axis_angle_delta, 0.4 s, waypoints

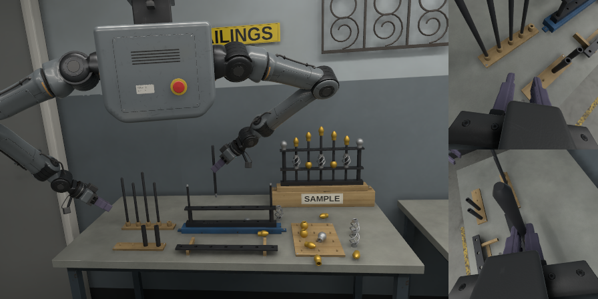R 323 -178 1042, 33 67 -67, 90 -44 0, 11. L 276 288 937, 32 -64 -70, -89 -45 0, 29. Base. Camera -1088 -66 1468, 97 -11 -24, -12 -99 -6

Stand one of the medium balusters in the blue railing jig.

right position: -3.4 0.6 -1.0; rotation: -0.06 -0.02 -1.00 2.7; gripper: 0.0
left position: 0.0 0.0 0.0
base: 0.0 0.0 0.0
